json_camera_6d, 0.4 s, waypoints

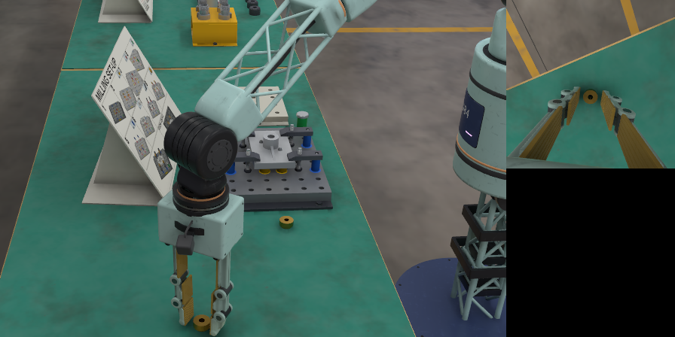R -90 256 1305, -3 86 51, -91 -23 34, 47. Camera 904, 3 -86 -50
{"arm": {"position": [-0.090, 0.256, 1.305], "rotation": [-0.409, 0.450, -0.793, -0.912, -0.232, 0.339], "gripper": 0.047}}

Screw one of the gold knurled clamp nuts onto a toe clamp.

{"arm": {"position": [-0.090, 0.259, 1.307], "rotation": [-0.409, 0.446, -0.796, -0.912, -0.233, 0.338], "gripper": 0.047}}
